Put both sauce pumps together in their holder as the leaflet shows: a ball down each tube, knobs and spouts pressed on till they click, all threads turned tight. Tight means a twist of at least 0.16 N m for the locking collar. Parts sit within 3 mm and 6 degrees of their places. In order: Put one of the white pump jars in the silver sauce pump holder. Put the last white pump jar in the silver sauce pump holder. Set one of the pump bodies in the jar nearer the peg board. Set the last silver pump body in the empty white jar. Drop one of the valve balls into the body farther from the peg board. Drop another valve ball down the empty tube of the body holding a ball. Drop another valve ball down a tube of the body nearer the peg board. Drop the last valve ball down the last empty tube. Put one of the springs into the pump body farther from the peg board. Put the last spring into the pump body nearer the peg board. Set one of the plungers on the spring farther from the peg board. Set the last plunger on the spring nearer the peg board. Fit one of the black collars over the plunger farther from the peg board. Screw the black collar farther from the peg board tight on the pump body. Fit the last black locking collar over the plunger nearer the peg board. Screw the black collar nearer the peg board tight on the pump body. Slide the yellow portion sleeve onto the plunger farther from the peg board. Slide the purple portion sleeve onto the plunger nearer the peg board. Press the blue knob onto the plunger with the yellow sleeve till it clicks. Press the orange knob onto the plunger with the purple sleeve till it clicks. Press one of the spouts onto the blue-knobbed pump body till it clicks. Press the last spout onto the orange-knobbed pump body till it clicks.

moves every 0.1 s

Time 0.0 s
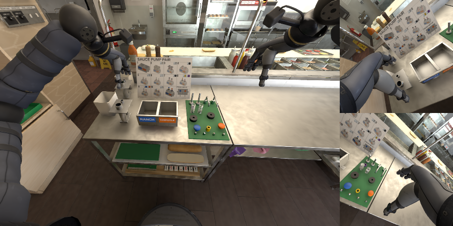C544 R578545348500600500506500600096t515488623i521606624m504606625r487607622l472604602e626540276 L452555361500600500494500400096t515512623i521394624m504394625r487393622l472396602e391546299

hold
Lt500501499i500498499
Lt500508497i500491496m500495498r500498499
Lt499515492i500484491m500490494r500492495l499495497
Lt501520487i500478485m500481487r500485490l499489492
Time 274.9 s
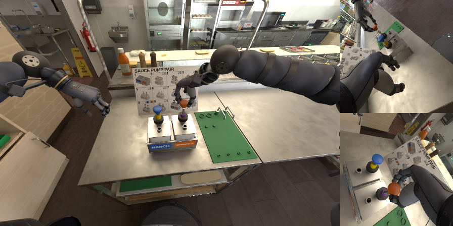C544 R517574344500600500427500569031t515523624i525568625m506569625r490543556l478541551e607533294 L426578331500600500400500496044t515483624i523424626m506423625r490460566l479461559e368546265

R500509500
R500511500
R500511500
R500512500
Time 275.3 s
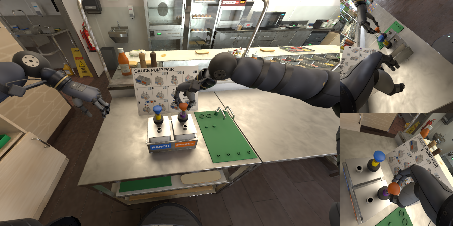C544 R516579344500600500427500569031t515523624i525568625m506569625r490543556l478541551e607535295 L426578331500600500400500496044t515483624i523424626m506423625r490460566l479461559e367546265

R500512500
R500513499
R500516500
R500516500
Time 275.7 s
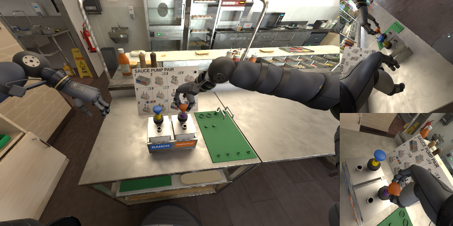C544 R516580345499600501428499569031t515522624i525567625m506568624r490543556l478541551e608537296 L426578331500600500400500496044t515483624i523424626m506423625r490460566l479461559e367546266

hold
R500510501
R500504501
R500496501e498494500
R500489500
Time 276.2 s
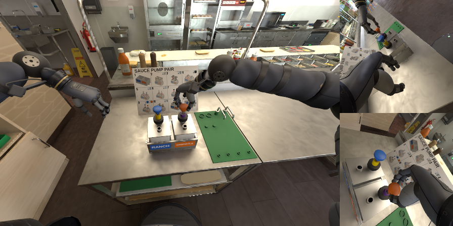C544 R516579344500600499427501569031t515522624i525568625m506569625r490543556l478541551e607535295 L426578331500600500400500496044t515483624i523424626m506423625r490460566l479461559e367546265

R500485500
R500486499
hold
R500497500
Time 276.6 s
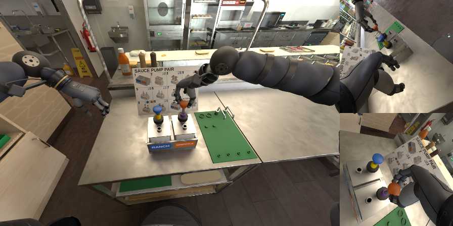C544 R516574344500600500427500569031t515522624i525568625m506569625r490543556l478541551e607533295 L426578331500600500400500496044t515483624i523424626m506423625r490460566l479461559e367546266

Rt503534488m499484494
hold
R500501500
R500505500
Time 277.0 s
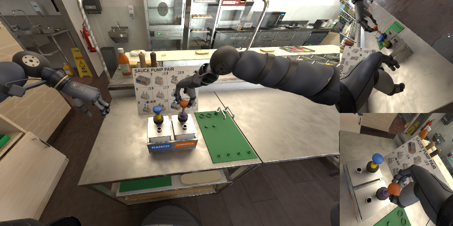C544 R516574344500600500427500569031t515522624i525567625m506569625r490543556l478541551e607533295 L426578331500600500400500496044t515483624i523424626m506423625r490460566l479461559e367546265

R500510500
R500512500
R500511500
R500506500
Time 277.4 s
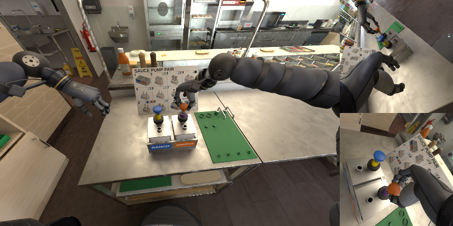C544 R516579344500600499427500569031t514522624i525567625m506569625r490543556l478541551e607535295 L426578331500600500400500496044t515483624i523424626m506423625r490460566l479461559e367546265

R500502500
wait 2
R500500500t502518496i498491498m500492497
R500499500t501500500i500499500m500499500
Rt500498500i500501500m500501500
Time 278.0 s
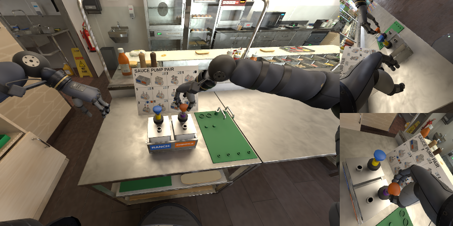C544 R517580344500600499427500569032t515521624i525568626m506569625r490543556l478541551e607536295 L426578331500600500400500496044t515483624i523424626m506423625r490460566l479461559e367546265

Rt500498500i500503500m500503500
Rt500498500i500504500m500504500
Rt500496500i500507500m500506500r500499502l500499501
R500499500t500497500i499505500m500504500r500496504l501497503
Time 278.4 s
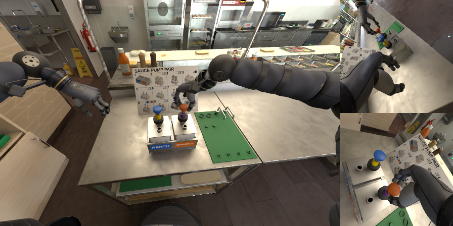C544 R516579344500600500427500569040t515518624i525572626m506573625r490543556l478541551e608536295 L426578331500600500400500496044t515483624i523424626m506423625r490460566l479461559e367546265

Rt500499500r500499505l501498505
Rt500501500r500499503
R500498500r500501505l500500502
R500491499l500500502
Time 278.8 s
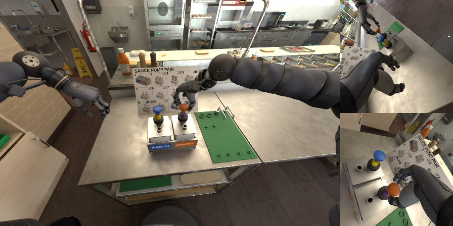C544 R516579344500600500427500569043t515517624i524576626m506576625r490541561l479539556e607535295 L426578331500600500400500496044t515483624i523424626m506423625r490460566l479461559e367546265

R500483499
R500481500r500500502
R500483500l501500502e499489498
R500490500r500499501
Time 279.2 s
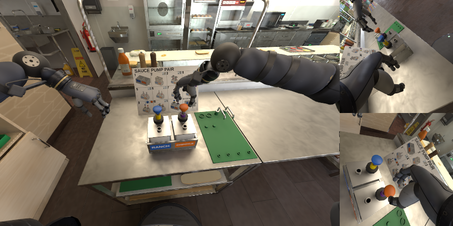C544 R516571344500600500427500569043t515517624i524576626m506576625r490541565l478539558e607532294 L426578331500600500400500496044t515483624i523424626m506423625r490460566l479461559e367546265

R500497500r500499501
Rl500500501
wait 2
Rt500497501i499505501m500502501r500500501
Rt500488501i499514501m500510501r500497512l501499504
